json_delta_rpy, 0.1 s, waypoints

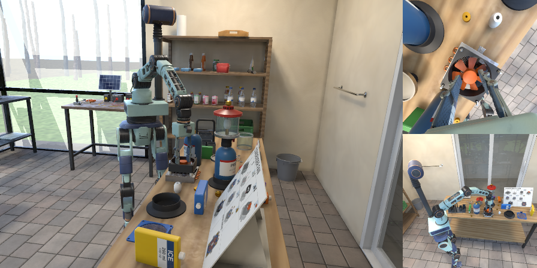R 678 90 94, 0 0 -100, 28 -96 1, 50. Base. Camera 1916 -292 573, -90 35 -26, 35 94 3

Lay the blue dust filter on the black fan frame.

{"arm": {"position": {"x": -0.9, "y": 0.3, "z": 28.4}, "rotation": {"roll": -0.4, "pitch": -0.2, "yaw": 0.1}}, "base": {"forward": 0.3, "left": -0.3, "turn_left": 0.0}}
